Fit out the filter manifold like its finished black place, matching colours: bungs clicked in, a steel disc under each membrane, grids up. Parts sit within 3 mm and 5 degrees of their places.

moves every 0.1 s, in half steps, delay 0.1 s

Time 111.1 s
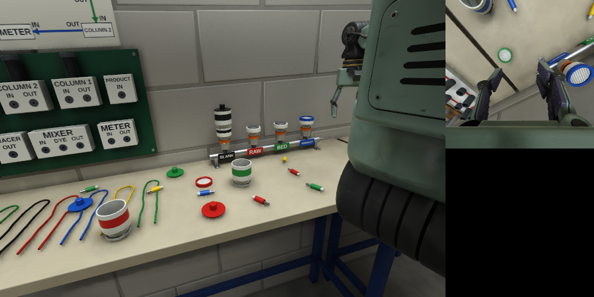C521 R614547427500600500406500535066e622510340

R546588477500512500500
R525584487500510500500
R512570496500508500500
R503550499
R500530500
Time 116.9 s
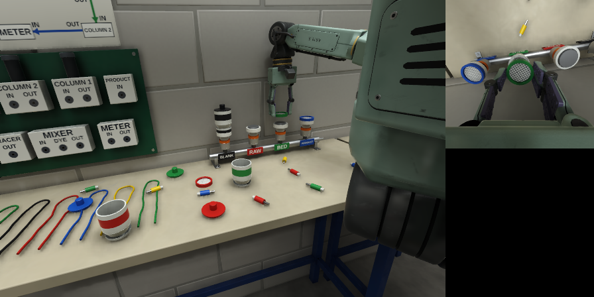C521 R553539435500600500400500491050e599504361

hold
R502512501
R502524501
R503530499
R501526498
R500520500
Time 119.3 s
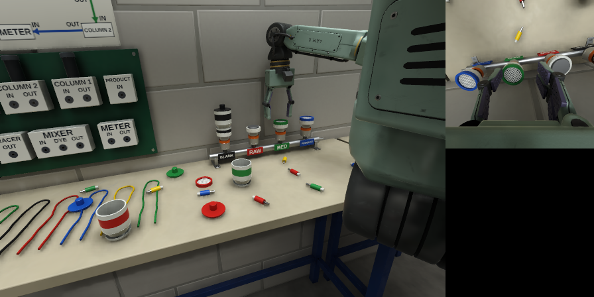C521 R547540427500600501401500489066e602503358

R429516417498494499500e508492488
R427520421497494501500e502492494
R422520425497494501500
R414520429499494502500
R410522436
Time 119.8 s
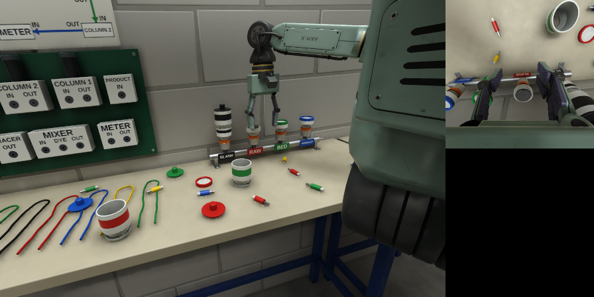C521 R528544406501600500401501484066e602501358

R406522441499496502500
R403522451498494499500
R399520456498494499500
R397522461499494502500
R404528466499494502500e430524546
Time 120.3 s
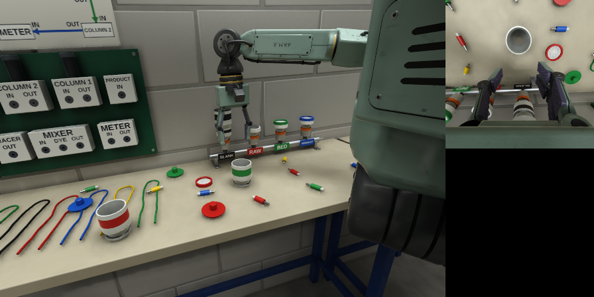C521 R503549392501600500402501480066e587500367

R409544470499494502500e430536546
R420560473499494502500e439538538
R445566482
R470562490499496502500
R489548496
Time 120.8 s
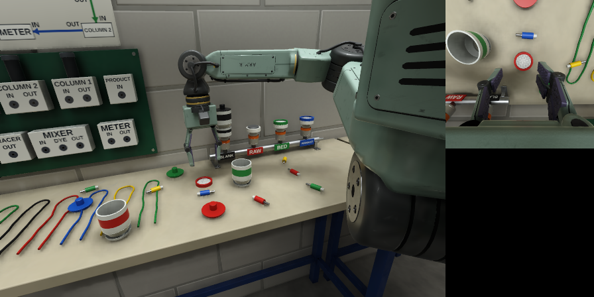C521 R484563385500600500403500475066e573508375

R496530499
R500514500
hold
hold
hold
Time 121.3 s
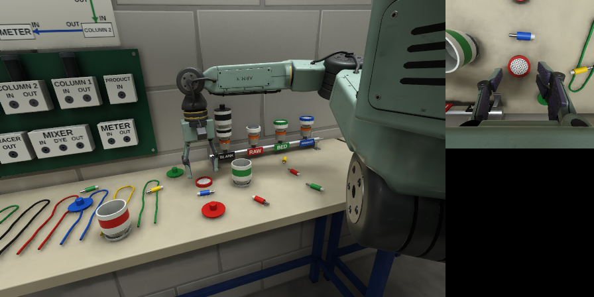C521 R483568385500600500403500474066e573510376

hold
R500512500
R502524501
R501532503
R501530503
R500526500
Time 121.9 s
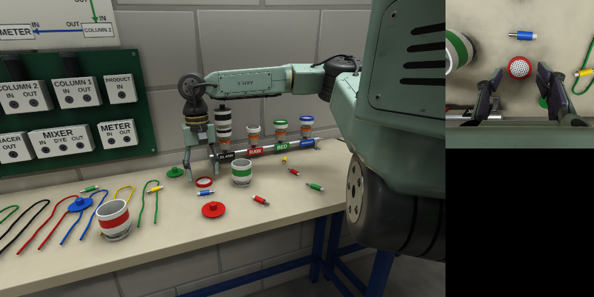C521 R483573385500600500403500474066e573513377

R500518500
hold
R500502500
hold
hold
R500500500501500498480
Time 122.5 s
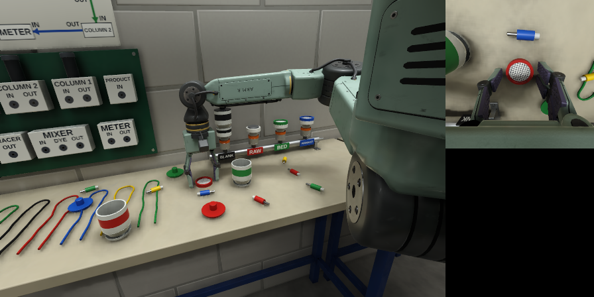C521 R483576385500600500403500474066e573514377

hold
hold
hold
hold
hold
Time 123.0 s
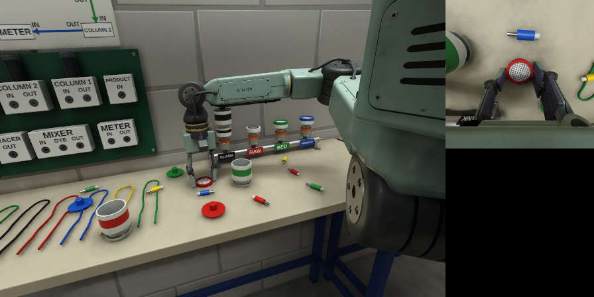C521 R483576385501600500403501474050e573514377

hold
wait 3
R500490500
R500470500
R504444501
R509416503
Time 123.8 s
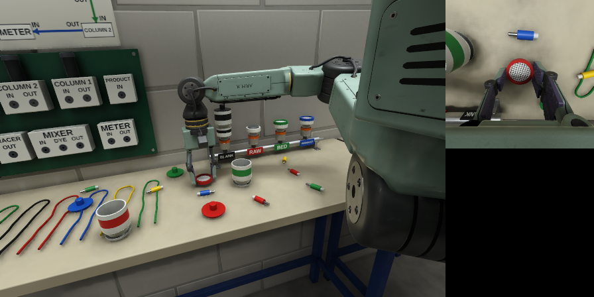C521 R483570385500600500403500474050e573511376

R523404512
R543404523500500500500
R566422535
R585442543
R595460551
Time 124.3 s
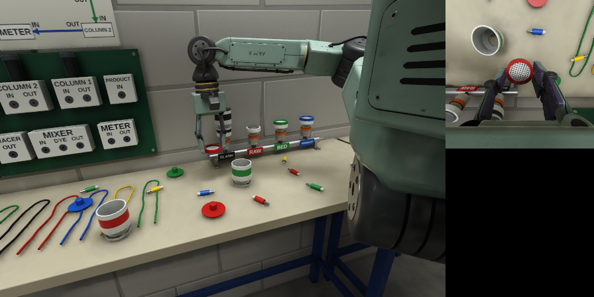C521 R496549392500600500403500474050e583504370

R599468556
R594472559
R590472566
R578474577
R563474589
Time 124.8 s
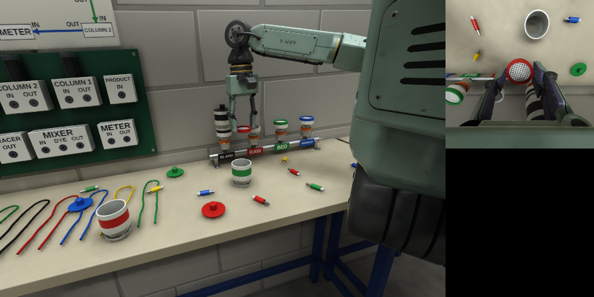C521 R520541409500600500403500474050e595505365

R545480593
R527488583
R514498564
R506508538
R500512519
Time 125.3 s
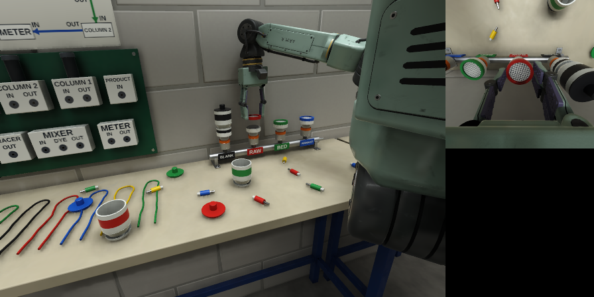C521 R527539427500600499403500474050e589505368

hold
hold
R500500500
hold
hold
hold
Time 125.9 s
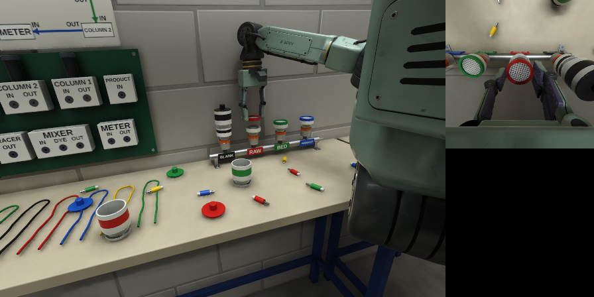C521 R527539428500600500403500474050e589506368

hold
R500512500
R499524502
R499530502
R500528500
R500520500
R500516500
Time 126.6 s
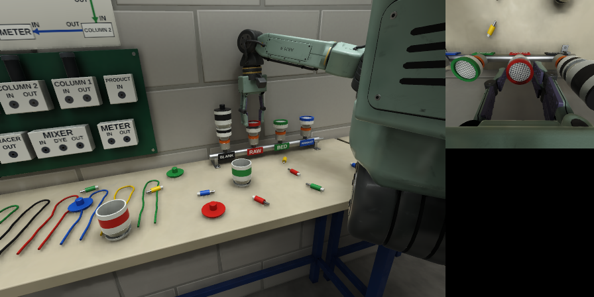C521 R527545428500600500403500474050e590509369

hold
hold
hold
R500502500500500500516
hold
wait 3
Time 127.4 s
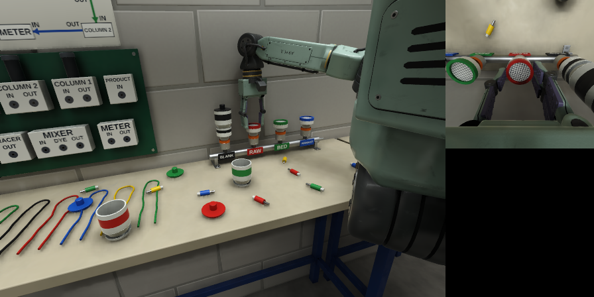C521 R527547428500600500403500474052e591510369

hold
hold
hold
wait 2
R505482497500500500506e500482494
R515466492e506476487
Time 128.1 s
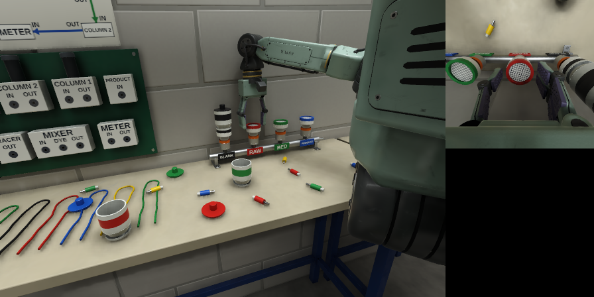C521 R527547428500600500403500474066e591508368

R542460482500506500500
R569470470500514500500
R589488460500518500500
R597504456500518500500
R602516454499520502500
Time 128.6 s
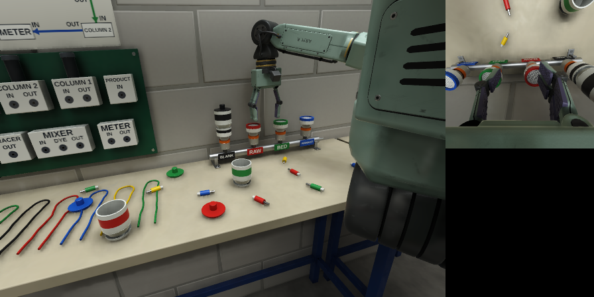C521 R543540421500600501401500484072e605506357

R599518455497520501500
R602518454498520499500
R602518454498520499500e560486415
R602520454498520499500e556484407
R602518454498520499500e549498415
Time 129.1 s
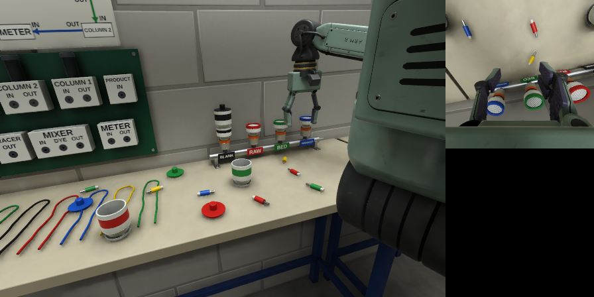C521 R569545410500600500400500502072e623506337

R599518455500520500500e545514422
R601518456500520500500e541516421
R599518455498520499500
R599520455498520499500
R599518455498518499500
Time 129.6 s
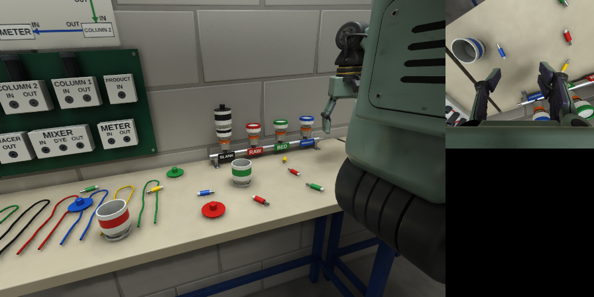C521 R596549398500600500402499520072e633511316

R597518457500518500500e515498425
R585516461501516498500e506482430
R570512468499514497500e503484446
R547506480498508499500e502494469
R529506489500504500500
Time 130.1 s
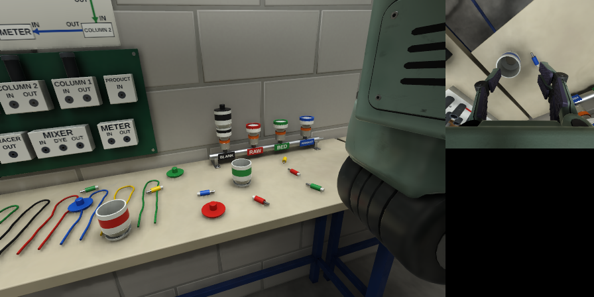C521 R617553388500600500406500533072e636510301

R515502494
hold
R500500500
hold
hold
hold
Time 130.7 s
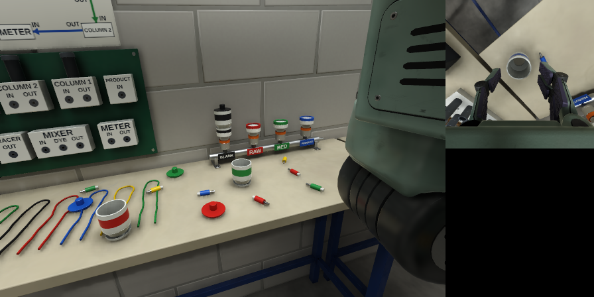C521 R620554387500600500406500534072e636510300

R501516503
R503532505
R503546505
R501550503
R500542500
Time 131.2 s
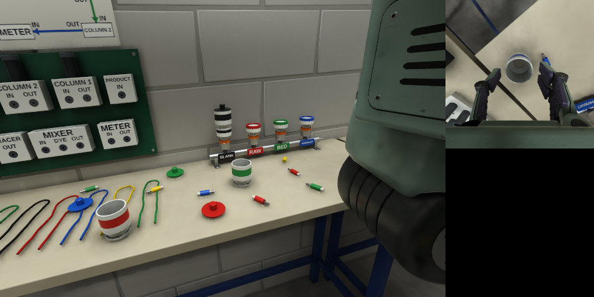C521 R620562388500600500406500534072e637514300

R501528498
hold
R500504500
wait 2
R500500500500500500480
hold
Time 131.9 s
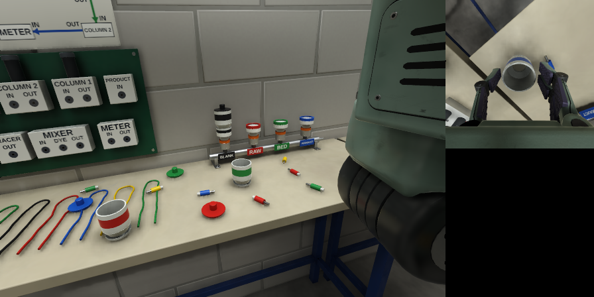C521 R620566388500600500406500534072e638516300

hold
hold
hold
hold
hold
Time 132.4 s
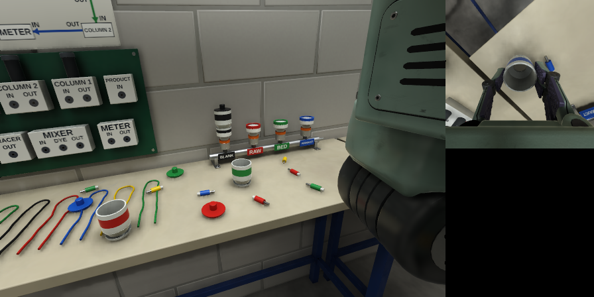C521 R620566388500600500406500534055e638516300

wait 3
R499488502
R499470504
R491448514
R480430527500498500500
R466422545500496500500
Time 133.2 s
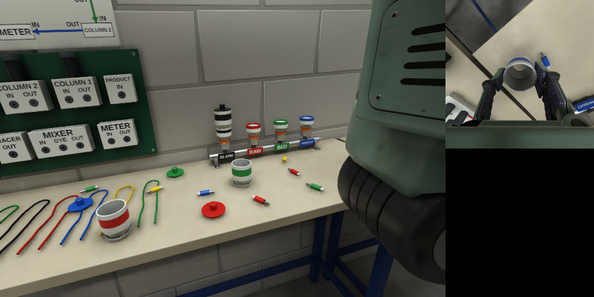C521 R619556391500600500406500534055e636511303

R454428563498494499500
R443438576
R441448581500496500500
R439452583502496501500
R439452583503494499500
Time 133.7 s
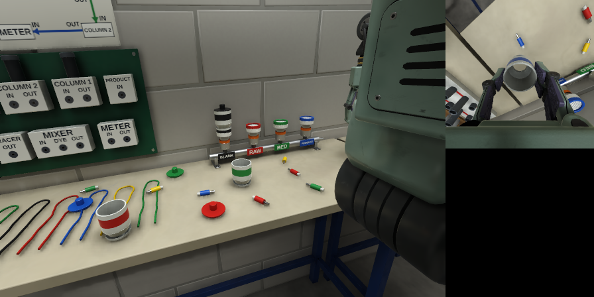C521 R605540410499600499405500530055e627503326

R438452585
R440452583503496499500
R440454583502496501500
R441456581500494500500
R444466578
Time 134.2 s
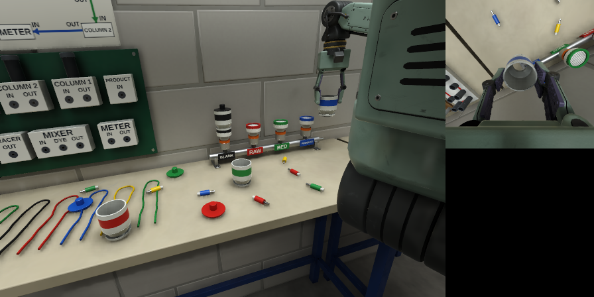C521 R588528431499600499403499526055e609497349

R449482569503496499500
R465498549
R482512528
R496516511
hold
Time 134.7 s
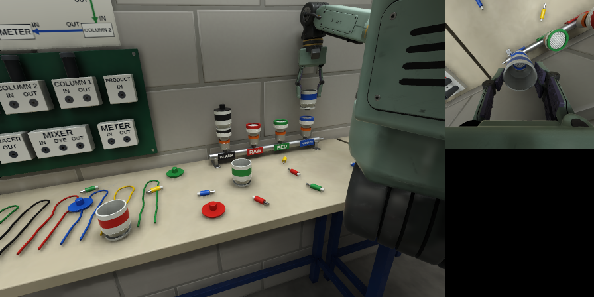C521 R580527442500600500403500524055e597498359

hold
hold
R500500500
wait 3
R500512500
R500526500
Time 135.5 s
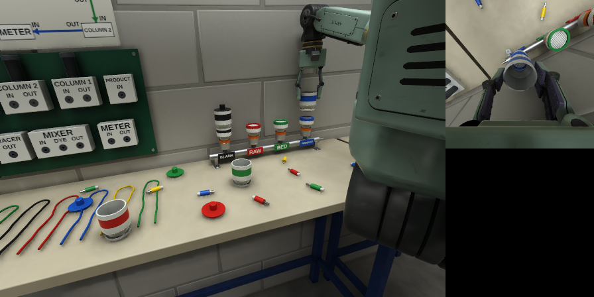C521 R580528442500600500403500524055e598498359

R500530500
R500526500
R500522500
R500516500
R500508500
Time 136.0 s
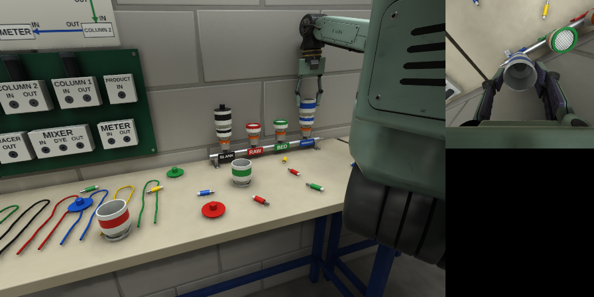C521 R580535442500600500403500524055e601501359

R500502500
hold
hold
R500502500500500500517
hold
hold
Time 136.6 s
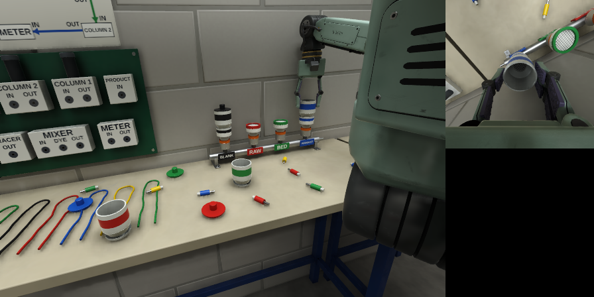C521 R580535442500600500403500524061e601502359

hold
hold
hold
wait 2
R500480500
R498456499500498500500
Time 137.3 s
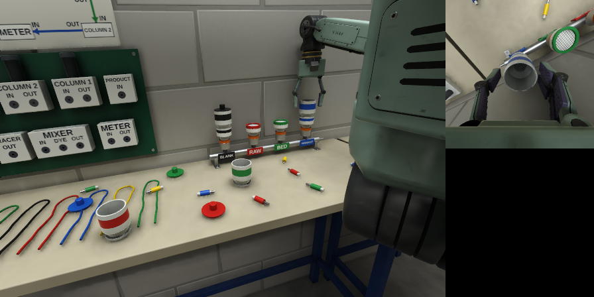C521 R580534442500600500403500524072e601501359

R489430490500494500500
R474422477500488500500
R449446456501486498500e501464477
R428484438501484498500e524476466
R419520428498484499500
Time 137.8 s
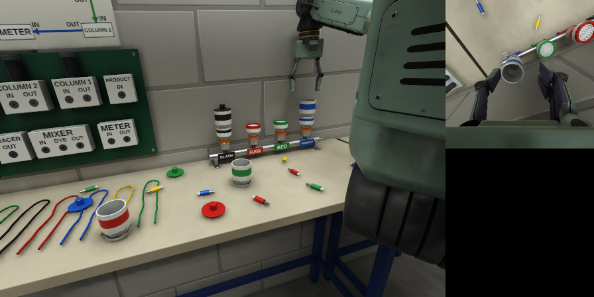C521 R570520434501600501401500514072e599493355

R420540431497484501500
R418548430499484502500
R420548429499484502500
R419548428497484501500
R420548429497484501500
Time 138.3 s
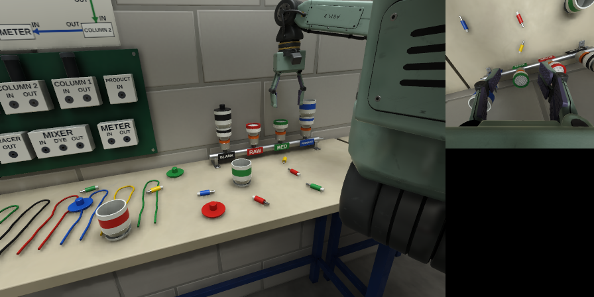C521 R550531415501600501400501500072e607495350

R418548430499484502500e506506500
R418548430499484502500e501504504
R417548428497484501500e494506511
R419548428497484501500e489516520
R419548428499484502500e485538537
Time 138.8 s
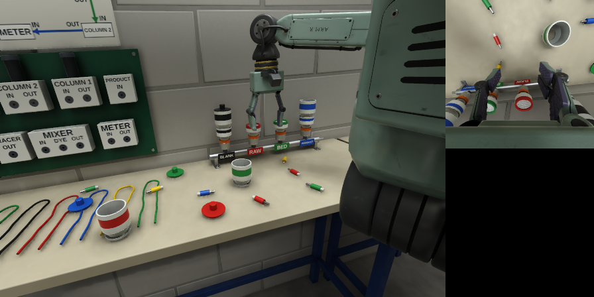C521 R529544397501600500401501485072e606497352

R422546432499484502500e480538542
R431540441497486501500
R443534449497488501500
R461522466499494502500
R477512480
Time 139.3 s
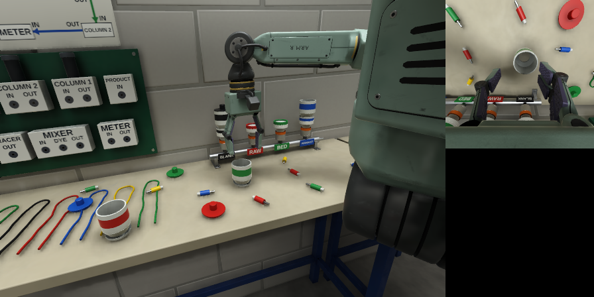C521 R513553382501600500403501474072e600502360

R490504492
hold
hold
R500500500
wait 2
R499516502
R501534503
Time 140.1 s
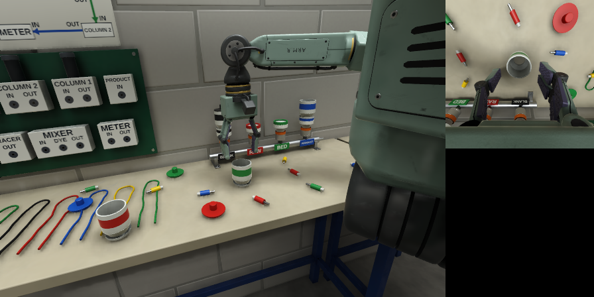C521 R512554381500600500403500475072e599502360

R502548501
R502550501
R500542500
R500526500
R500512500
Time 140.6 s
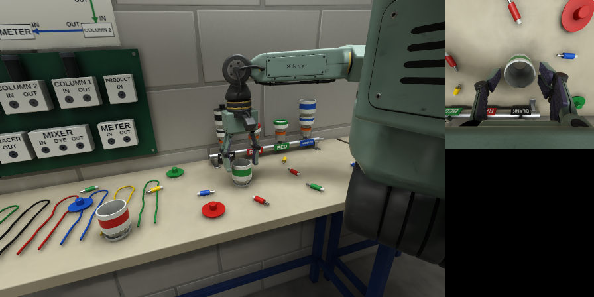C521 R512565382500600500403500475072e600507362

hold
R500500500
hold
R500500500500498500480
hold
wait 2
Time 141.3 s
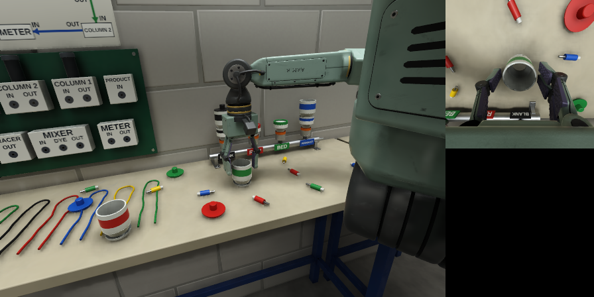C521 R512566382500600500404500474064e600508362

hold
hold
hold
R500500500500500500496
R500496500
R503480503
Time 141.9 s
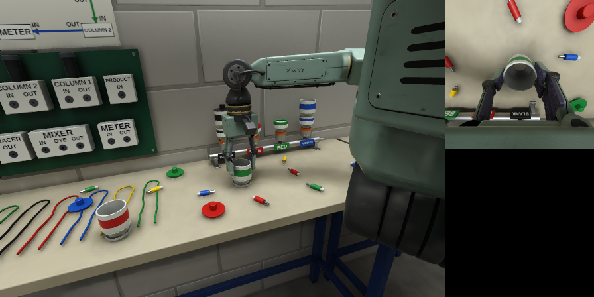C521 R512566382500600500404500474055e600507362

R510462508500502500500
R529442520500504500500
R547432535500506500500
R566430549500508500500
R576440557500508500500
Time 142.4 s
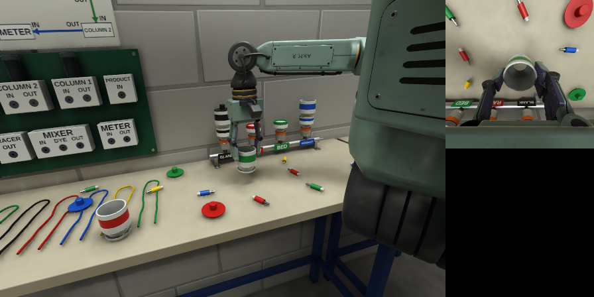C521 R519553387499600500403499477055e605504357

R582444563501508498500e525486468
R582448563501508498500e520486473
R580448565501508498500e511486480
R576448570501508498500
R569448576501508498500
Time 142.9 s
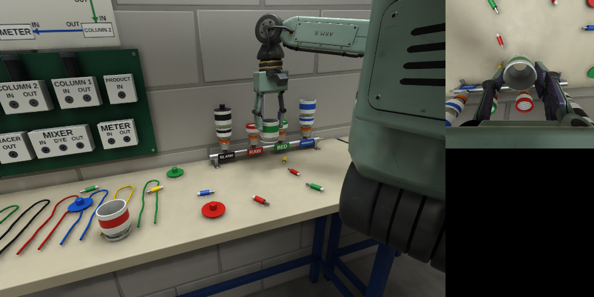C521 R540539404499600500401499484055e609501351

R563448582501508498500
R546450589501508498500
R533454597503508499500
R516472590503508499500
R510492577503506499500
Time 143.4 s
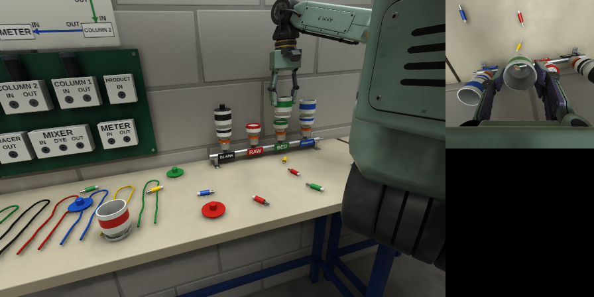C521 R553526426499600499400499491055e599498358

R504510550503504499500
R499518523
R497514508
hold
R500502500
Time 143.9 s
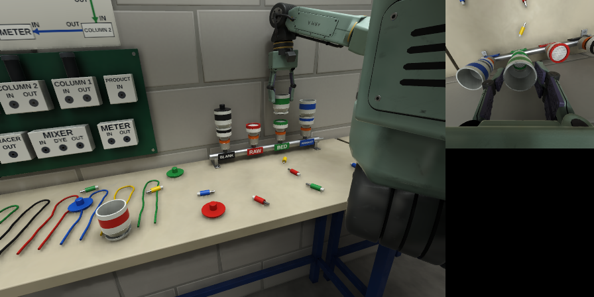C521 R553527435500600500400500494055e595499362

hold
hold
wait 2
R500512500
R502524501
R502530501
